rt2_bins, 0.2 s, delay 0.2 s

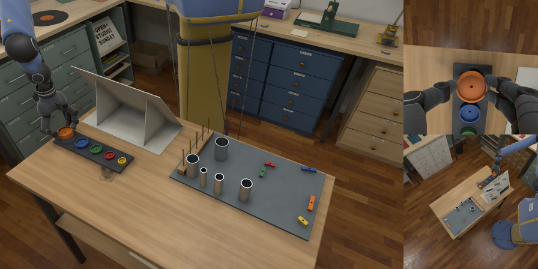R 367 -759 62, 0 0 -100, -73 69 0, 48, tips 0 -36 176, 15 34 178, -15 37 178. Base. Camera 1317 -474 853, -68 22 -70, 28 96 3

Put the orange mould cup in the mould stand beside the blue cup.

0 128 128 122 128 128 128 198 128 128 128 128 128 128 128 128 128 128 128 128
